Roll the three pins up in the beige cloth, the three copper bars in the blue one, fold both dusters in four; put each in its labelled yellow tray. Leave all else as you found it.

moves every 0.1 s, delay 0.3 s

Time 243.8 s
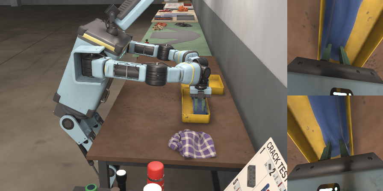C522 R573674622500600500599500489025e513608576 L577676661500600500401500512025e532618723

hold
hold
R503504499 L503504499
R505504499500501500496 L505504499500500500495
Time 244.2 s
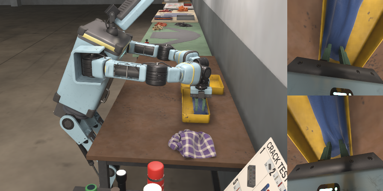C522 R574674622500600500599500489025e513608576 L578676661500600500401500512025e532618723

R505504499
R505504499500500499495 L505504500500500499494
R504504499 L504503500
R503504499500500500496 L504503500500500500496
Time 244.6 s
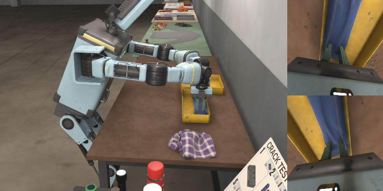C522 R574674622500600500599500488022e513608577 L578676660499600500401499512023e532618722

R504504499 L504504500
R504504499500500500493 L504504500500500500493
R505504498 L505504500
R505504499 L506503500
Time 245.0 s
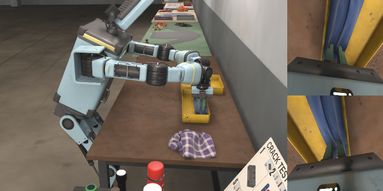C522 R575674622500600500599500488014e514609578 L579676660500600500401500512014e532618721

R505504499500500499495
L504504500
hold
hold
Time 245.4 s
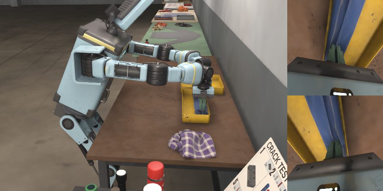C522 R577674622500600500599500489002e514609579 L581676660499600499401500512005e532618720

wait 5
R502503499 L502503500
hold
R501503499 L501503501
R498502499 L498502501
R495502500 L495502501
R493502500 L493502501
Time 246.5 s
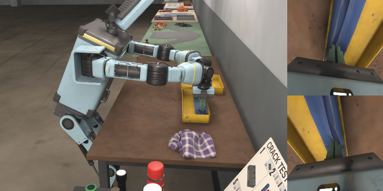C522 R577674622500600500599500489002e514609579 L581676660499600499401500512005e532618719

R492502500 L493502501
R493502500500501501500 L493502501
R493502500 L493502501
R493502501 L493502502
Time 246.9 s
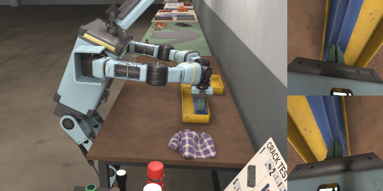C522 R575674622501600500599499489002e513608577 L579676660500600499401500512004e532618722

R494502501 L494502502
R496502500
hold
R500502499
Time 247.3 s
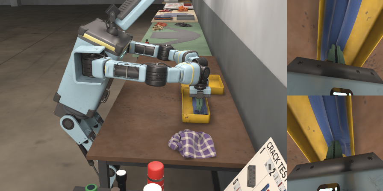C522 R572674622500600500599500488002e513608575 L576676661500600499401500512004e532619725

hold
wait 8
L500502500501500500505
hold
L500502500500500500495
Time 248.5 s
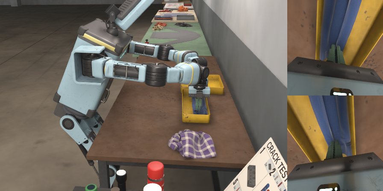C522 R572674622500600500599500488002e512608574 L576676661500600499401500512004e532619725

hold
hold
hold
hold
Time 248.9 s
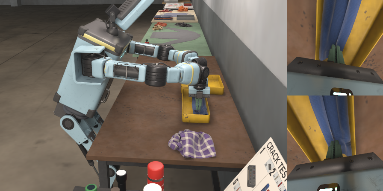C522 R572674622500600500599500488002e512608574 L575676661500600500401500512002e532619725

hold
hold
hold
hold
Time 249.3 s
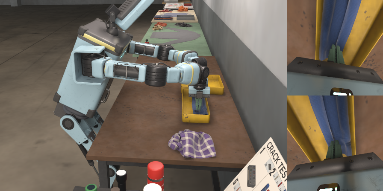C522 R572674622500600500599500488002e512608574 L575676661500600500401500512002e532619725

hold
R499500499 L500500500
R499498499 L500498500
R498495500 L499496500
R497493500 L498493500
R495493500 L496493501
R494494501 L495494501
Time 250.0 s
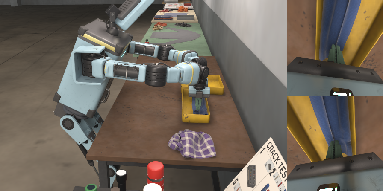C522 R571674622500600500599500488002e512608574 L575675661500600500401500512002e532619725

R494495501 L495495501
R493496501 L494495501
R492496500 L493496501
R492496501 L493497501501500500500
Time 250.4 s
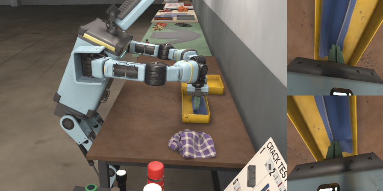C522 R569671622500600500599500488002e512606572 L574672661500600500401500512002e532618727

R494497501 L495497501
R495498500 L496498501
hold
hold
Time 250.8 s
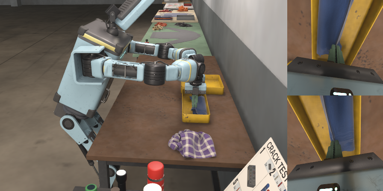C522 R566669623500600500599500488002e511605570 L571671661500600500401500512002e533617729

hold
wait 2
R498500500 L498500500
R496500501 L496500500
R494500501 L494500501
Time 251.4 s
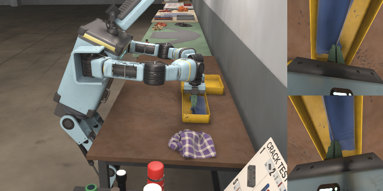C522 R565669623500600500599500488002e510605570 L570670661500600500401500512002e533617729

R493499501 L493500501
R492499501 L492500501
R492500501 L492500501
R492500501500500501500 L493500501499500500500
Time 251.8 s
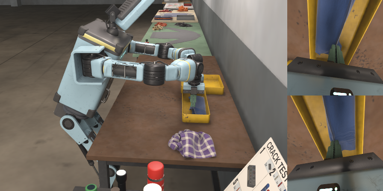C522 R564669623500600500599500488002e510605569 L569670662500600501401500512002e533618730

R492500501 L493500502
R492500501 L492500502
R492500501 L492499501
R493500501 L494499500
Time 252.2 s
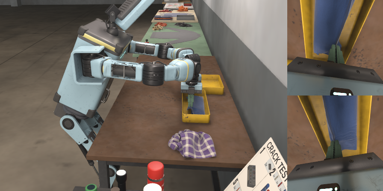C522 R561668623500600500599500488002e509605567 L566670662500600500401500512002e532618732

R495500501 L496500501
hold
hold
L499500500
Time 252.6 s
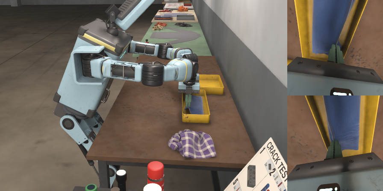C522 R557668624500600500599500488002e508605566 L563670662500600499401500512002e532619734

hold
hold
hold
hold
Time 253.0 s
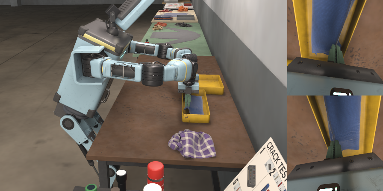C522 R557669624500600500599500488002e508605566 L562670663500600500401500512002e532619735

hold
R500502500 L500502500
R500504500 L500505500
R500507500 L499508500
R500509500499499499500 L499509500
R501510500 L500509500501499500500
R501510500 L501509501e500500500
